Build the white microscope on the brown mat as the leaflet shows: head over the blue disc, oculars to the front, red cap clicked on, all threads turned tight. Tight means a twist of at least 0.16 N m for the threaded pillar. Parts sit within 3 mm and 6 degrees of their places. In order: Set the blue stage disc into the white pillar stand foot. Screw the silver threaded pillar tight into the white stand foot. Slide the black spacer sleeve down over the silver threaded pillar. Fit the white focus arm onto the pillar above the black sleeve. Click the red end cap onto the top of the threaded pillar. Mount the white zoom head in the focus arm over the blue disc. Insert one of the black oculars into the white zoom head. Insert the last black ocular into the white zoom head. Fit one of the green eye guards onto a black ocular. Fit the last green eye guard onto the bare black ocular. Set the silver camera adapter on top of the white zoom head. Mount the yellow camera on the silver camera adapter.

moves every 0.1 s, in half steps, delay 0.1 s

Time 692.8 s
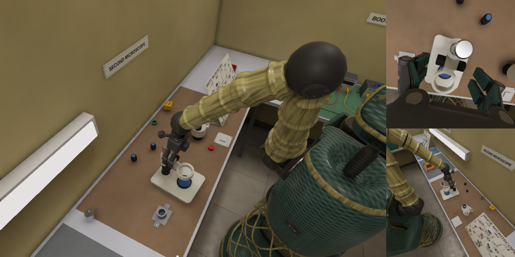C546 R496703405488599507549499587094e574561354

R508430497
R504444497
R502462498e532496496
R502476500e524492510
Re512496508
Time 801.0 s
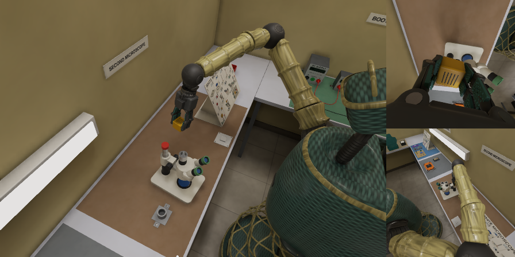C546 R502679425485597483581502441047e599612513

R515492402498484498500e458480459
R512500419498488500500e463486464
R509504437500492500500e470492471
R506506456500496500500
R503506473498498500500
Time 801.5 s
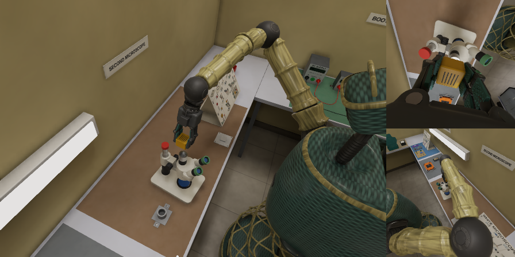C546 R506678402487597481587502450047e590608504

R502504487
hold
hold
hold
R500516500502500500500
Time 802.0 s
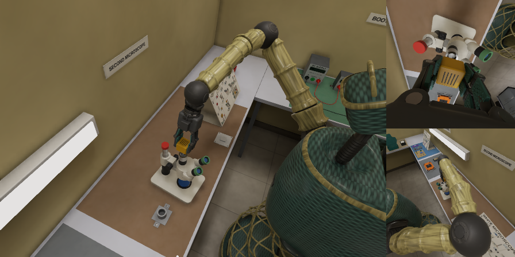C546 R506679400487597480587501451047e589608504

R500532502
R498532502
R500522502
R502518500e492510503
R500518498e491512504
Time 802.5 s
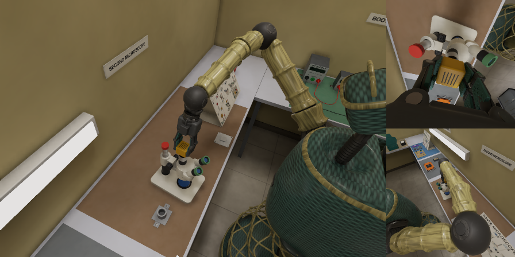C546 R506686400488597481587502451047e588610504

R498518500
R500514500
R502506500
hold
hold
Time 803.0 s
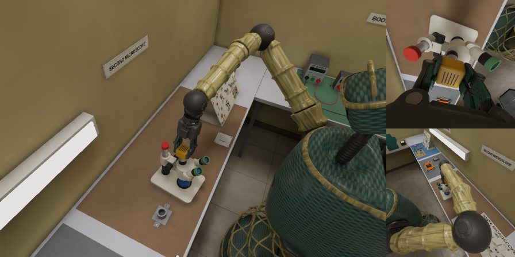C546 R506689400487597481587502451047e587611504

R500500498500500500512
hold
hold
R500500500
R500498502
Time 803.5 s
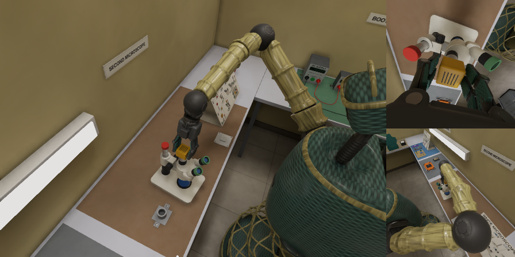C546 R506690400487597481587502451060e587611504

R503480504
R505460505500500500540
R508440511500500500540e523486506
R509426515500500500540e528484507
R511418514500500500535e531480505
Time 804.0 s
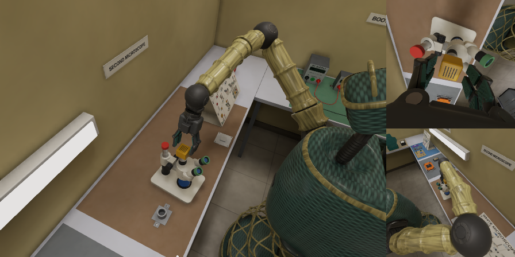C546 R507681402487597481587502451077e590609505

R511418514e531478503
R508428513e525482502
R508444509e518486499
R503462508
R503474504
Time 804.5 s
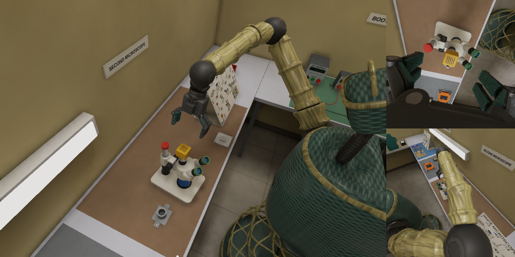C546 R510661406487597481587502451112e598603506

R502488502
R500498500
hold
hold
hold
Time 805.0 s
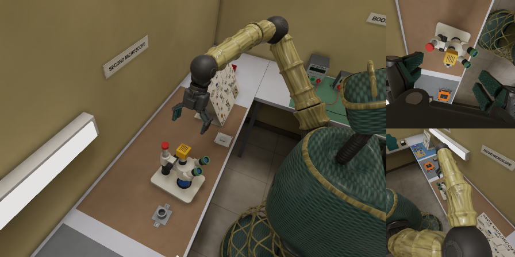C546 R510658406487597481587502451112e599602506

hold
hold
hold
hold
hold
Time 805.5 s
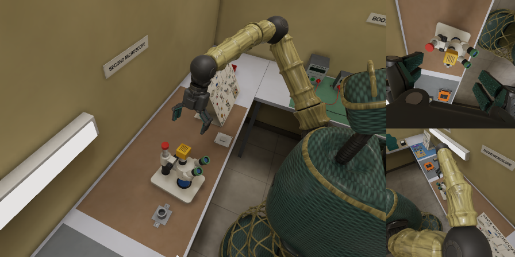C546 R510658406487597481587502451112e599602506

hold
hold
